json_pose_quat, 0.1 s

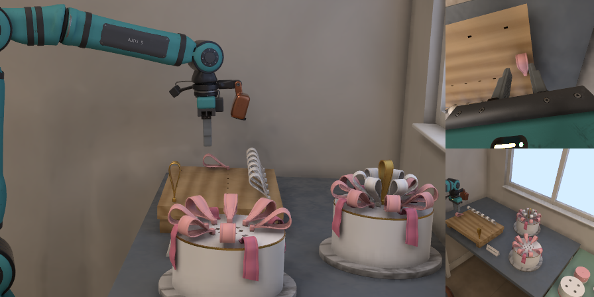R 639 -9 145, 5 -2 -100, 31 95 0, 33. Base. Camera 39 -1865 521, 32 93 -20, 95 -32 3
{"arm": {"position": [0.639, -0.009, 0.145], "rotation": [0.029, 0.156, 0.987, -0.007], "gripper": 0.033}, "base": [0.000, 0.000, 0.000]}

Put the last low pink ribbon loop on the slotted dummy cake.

{"arm": {"position": [0.641, -0.002, 0.132], "rotation": [0.030, 0.169, 0.985, -0.004]}}
